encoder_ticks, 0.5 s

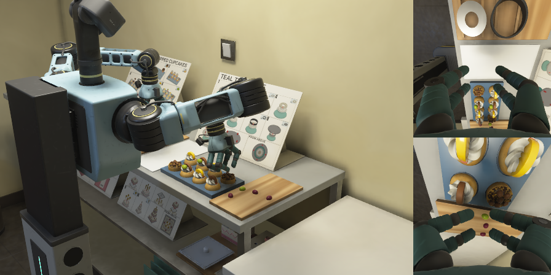R joints 103 25 -116 104 88 -82 63, 442 -121 66, 7 -28 -96, 97 25 0, 21, tips 19 -19 109, 19 18 109, -19 19 109, -19 -19 109. L joints 111 66 -106 119 -81 89 52, 412 254 165, 0 0 -100, 100 0 0, 43, tips 19 30 131, 19 -30 131, -19 -30 131, -19 29 131. Torso joints 709. Base. Camera -552 -1180 774, 60 70 -37, 76 -65 -1
3217,2329,727,3236,3055,1116,2768,21,19,-19,109,19,18,109,-19,19,109,-19,-19,109,3316,2799,837,3406,1125,3056,2636,43,19,30,131,19,-30,131,-19,-30,131,-19,29,131,709,0,0,2048

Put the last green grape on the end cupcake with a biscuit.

3165,2410,697,3133,3098,1115,2978,21,19,-19,109,19,19,109,-19,18,109,-19,-19,109,3316,2800,836,3407,1124,3055,2636,43,19,30,131,19,-30,131,-19,-29,131,-19,29,131,710,0,0,2048
